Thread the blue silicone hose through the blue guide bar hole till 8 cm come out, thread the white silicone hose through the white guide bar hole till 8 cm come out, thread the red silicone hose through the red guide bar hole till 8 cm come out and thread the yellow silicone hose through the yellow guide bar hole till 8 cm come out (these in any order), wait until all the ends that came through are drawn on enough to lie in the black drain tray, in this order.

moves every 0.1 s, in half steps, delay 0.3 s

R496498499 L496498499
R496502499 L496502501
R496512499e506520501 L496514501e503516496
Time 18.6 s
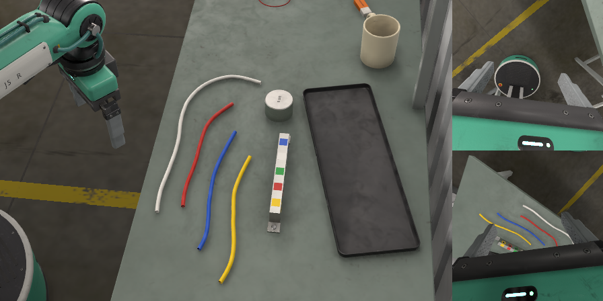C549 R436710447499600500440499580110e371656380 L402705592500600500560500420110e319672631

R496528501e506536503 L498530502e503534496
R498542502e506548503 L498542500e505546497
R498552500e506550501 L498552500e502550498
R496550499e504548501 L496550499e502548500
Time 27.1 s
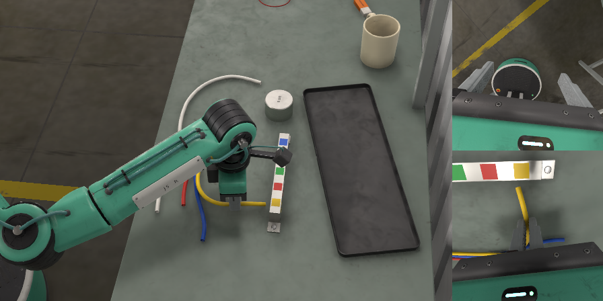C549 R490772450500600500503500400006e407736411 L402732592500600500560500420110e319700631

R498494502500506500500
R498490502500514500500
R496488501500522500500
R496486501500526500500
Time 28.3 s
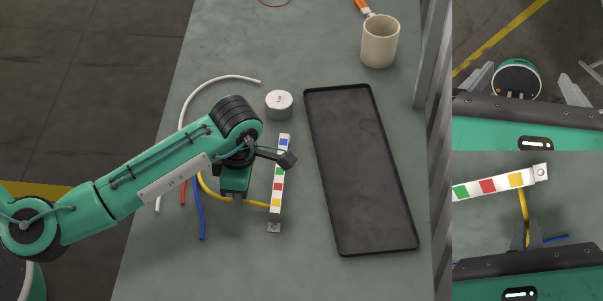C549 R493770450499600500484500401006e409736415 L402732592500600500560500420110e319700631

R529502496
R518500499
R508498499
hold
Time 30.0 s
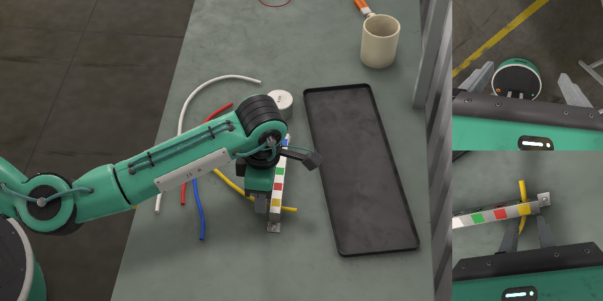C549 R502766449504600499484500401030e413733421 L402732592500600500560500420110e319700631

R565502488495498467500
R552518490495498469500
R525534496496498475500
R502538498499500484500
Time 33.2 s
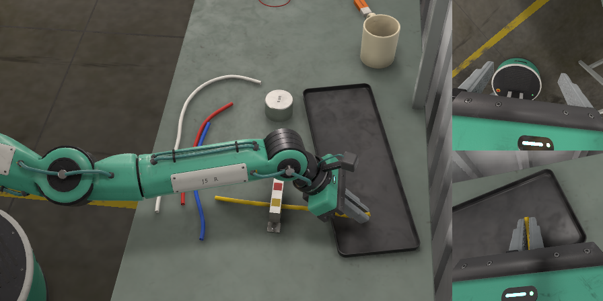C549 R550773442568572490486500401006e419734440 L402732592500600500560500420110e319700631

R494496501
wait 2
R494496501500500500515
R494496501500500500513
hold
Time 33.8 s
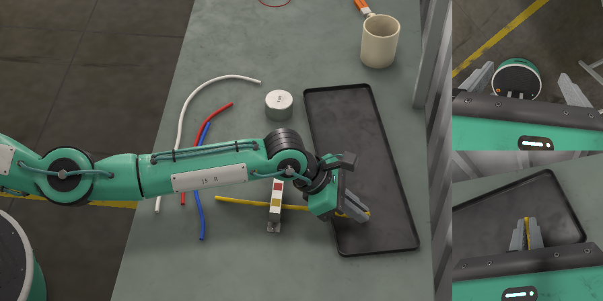C549 R550773442568572490486500401007e419734439 L402732592500600500560500420110e319700631

hold
R494494501
R488484500
R480474501500502502500
R458468499503512507500
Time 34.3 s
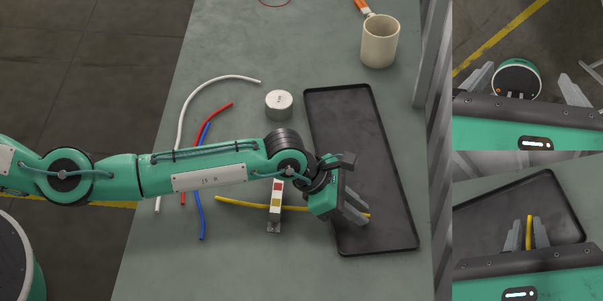C549 R550773443568573490486500401019e419734439 L402732592500600500560500420110e319700631

R435466502504522513500
R415476499507534521500
R400486503510542528500
R394492504513546530500
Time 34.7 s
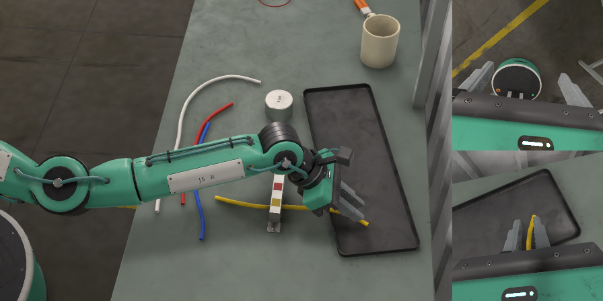C549 R544769443565575487481500402019e416735430 L402732592500600500560500420110e319700632

R392494503515548531500
R392494505518548529500
R392494507520548527500
R392492507522550526500
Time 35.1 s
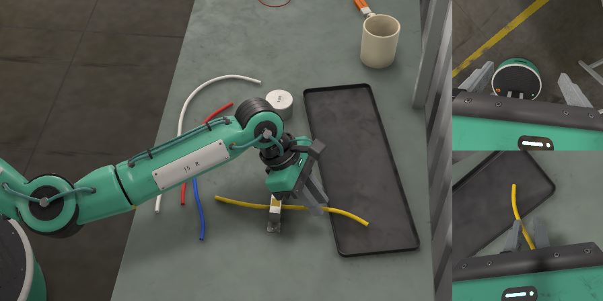C549 R524766443544587477452501412019e413736423 L402732592500600500560500420110e319700631

R393490510525550524500e481502467
R395490512527548520500
R397492512527548518500
R401500511528548515500e461490439
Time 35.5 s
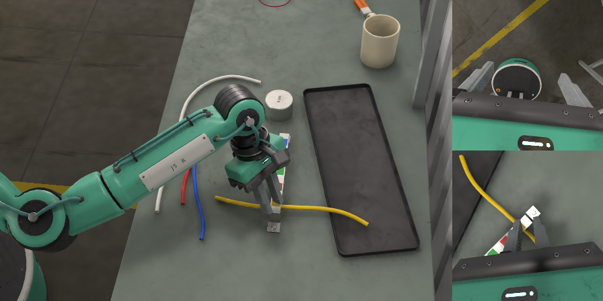C549 R502765444519596479425501434019e409736415 L402732592500600500560500420110e319700631

R411506510524546512500e458476435
R428508507517538509500e464478448
R453508505510526504500
R475504502506514503500
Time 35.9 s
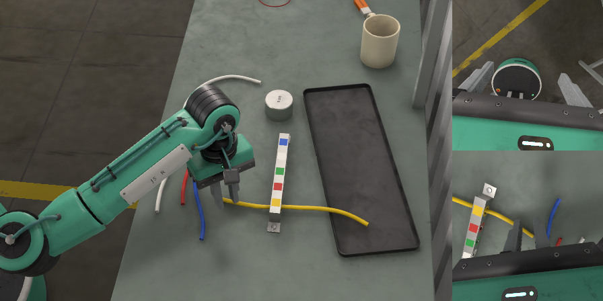C549 R479765446502600496405501468019e400734401 L402732592500600500560500420110e319700631

R489500502
hold
hold
hold
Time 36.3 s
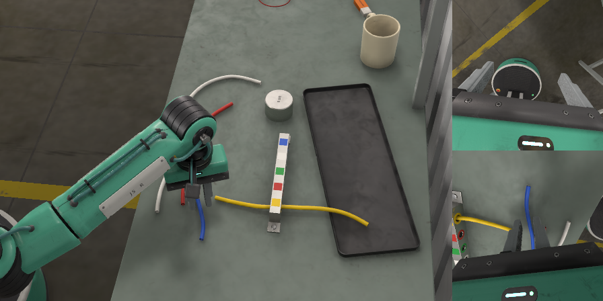C549 R473766447500600500402500480019e397731396 L402732592500600500560500420110e319700631

hold
R498498498
hold
hold
R498498500
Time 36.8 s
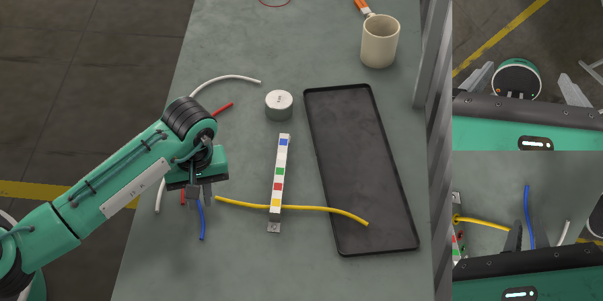C549 R473767447500600500402500479019e397731396 L402732592500600500560500420110e319700631

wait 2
R497510504
R497522506
R497536508
R497542506
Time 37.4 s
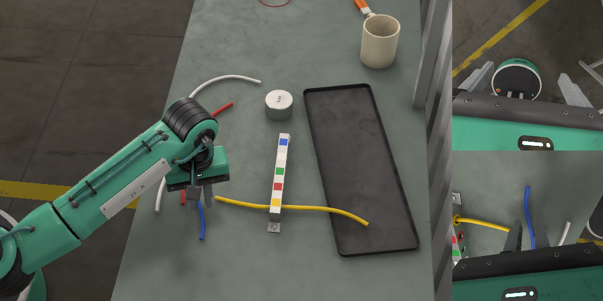C549 R473767446500600500402500479019e397732396 L402732592500600500560500420110e319700631

R495532503
R498516502
R498504502
R498500502500500498480
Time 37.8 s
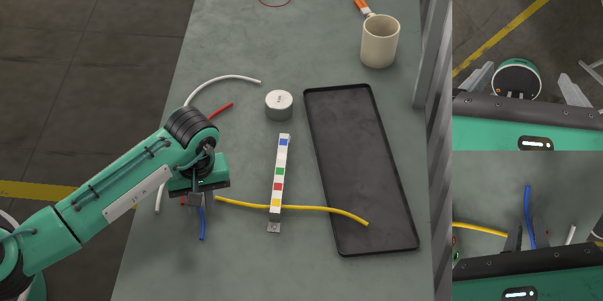C549 R473776448499600500402499479019e396733396 L402732592500600500560500420110e319700631

hold
hold
hold
R498496500
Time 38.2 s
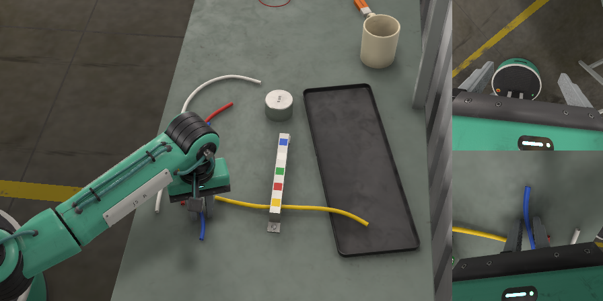C549 R473777448500600500402500479006e396734396 L402732592500600500560500420110e319700631

R499490504
R502480511500496500500
R510466524500480500500
R518456537500462500500
R524452550500446500500
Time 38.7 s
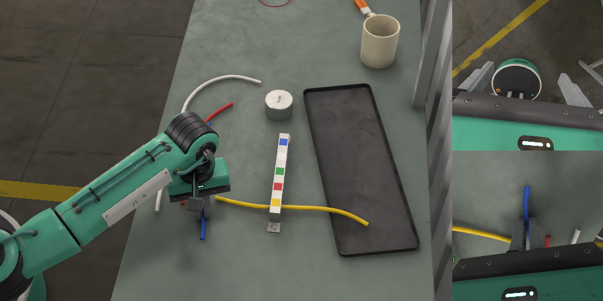C549 R473776448500600500402500479006e397734397 L402732592500600500560500420110e319700631

R529456557498434500500
R531470562498430500500
R533486562500430498500
R533498562500428498500
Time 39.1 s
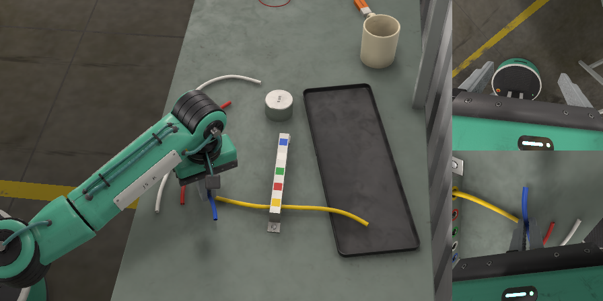C549 R479766458499600500417500445006e405737408 L402732592500600500560500420110e319700631

R533504562500428498500
R532514564500430500500
R532522564500432500500
R529526559500438498500
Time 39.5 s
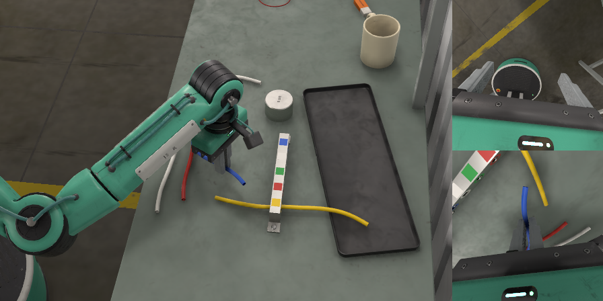C549 R486765472500600500456500410006e412738422 L402732592500600500560500420110e319700631

R526524551500450498500
R517516535500470498500
R509508522500486498500
hold
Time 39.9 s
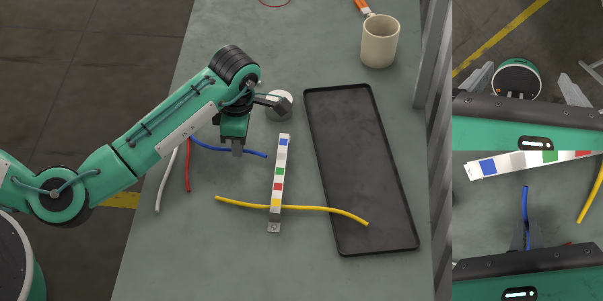C549 R493770483499600500496500400006e417738435 L402732592500600500560500420110e319700631

hold
hold
R500496500500496500500
R504496499500492500500
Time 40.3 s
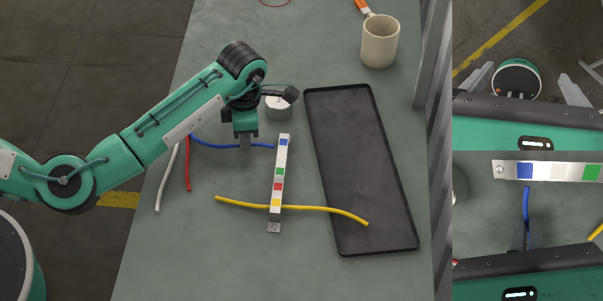C549 R495772487500600500506500400006e418738438 L402732592500600500560500420110e319700631

R511496498500490500500
R515498496500492500500
R521496495
R527496496
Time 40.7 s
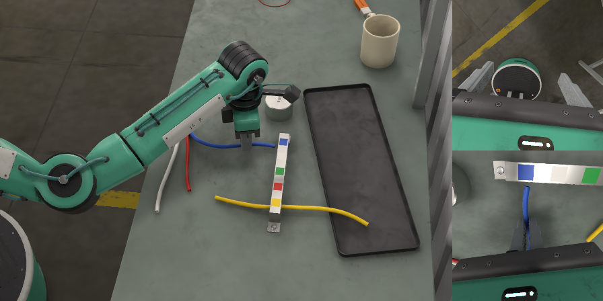C549 R496772487500600500510500400006e418737439 L402732592500600500560500420110e319700631

R533496495500504498500
R533498497500508498500
R527498498500510498500
R518498499498508500500
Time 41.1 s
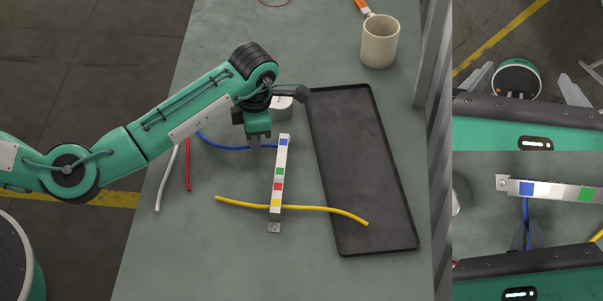C549 R502772486499600500512501401006e420734445 L402732592500600500560500420110e319700631

hold
R500496500
hold
R496496499
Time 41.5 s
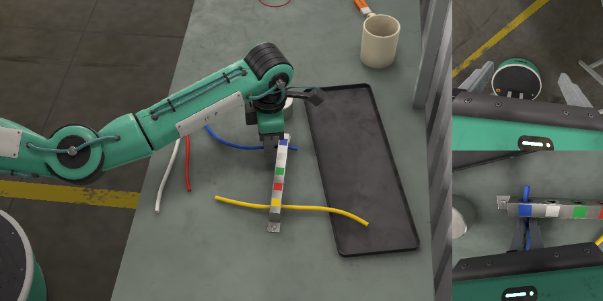C549 R507772486499600500506500400006e421731452 L402732592500600500560500420110e319700631

hold
hold
hold
R496496501
hold
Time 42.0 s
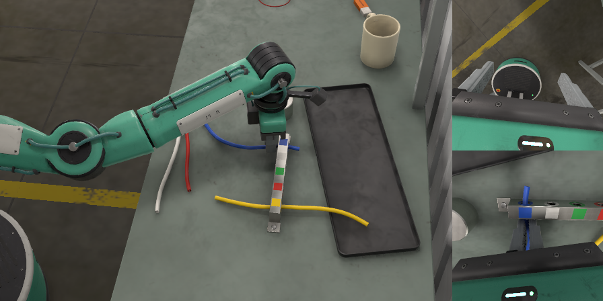C549 R508772486500600500506500400006e421731452 L402732592500600500560500420110e319700631

hold
hold
R496496499500500500524
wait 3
R494488501
R492472501
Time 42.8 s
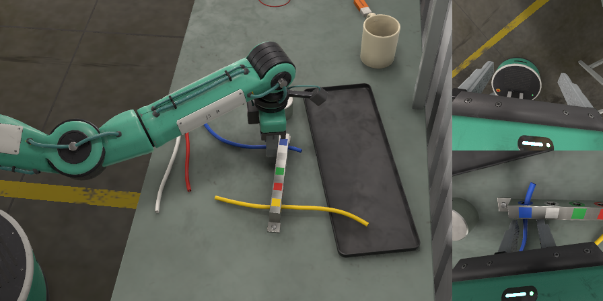C549 R508772486499600500506500400030e421731452 L402732592500600500560500420110e319700631

R494460501501502494500
R496460499500504486500
R509468497499510478500
R533478493500518472500
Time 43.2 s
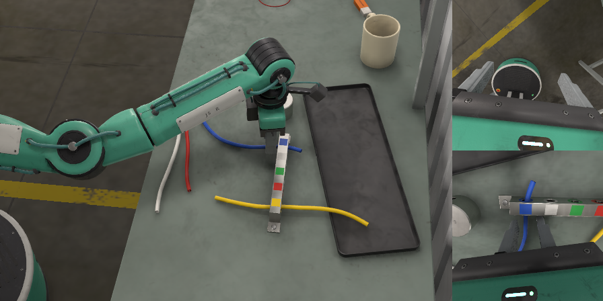C549 R507766486503600500505500400030e421730450 L402732592500600500560500420110e319700631

R556490493499522467500
R566502490497524465500
R554516492497518467500
R525532498498508475500
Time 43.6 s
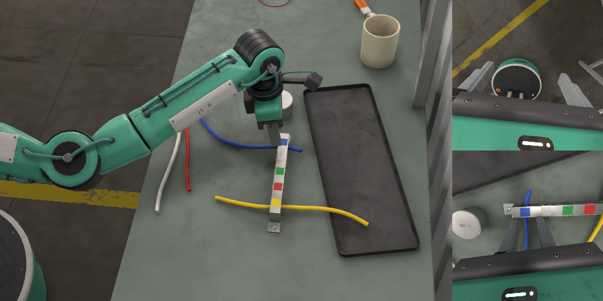C549 R516764484523597498492500400030e421731446 L402732592500600500560500420110e319700631

R502538498499502484500
R494530499
R494518501
R495506503
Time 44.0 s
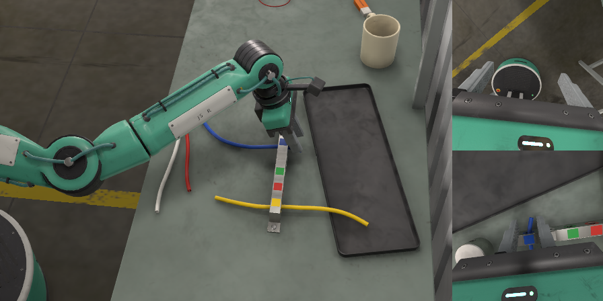C549 R521770483538592495486500401030e419736443 L402732592500600500560500420110e319700631

hold
hold
hold
R496498499498500500469
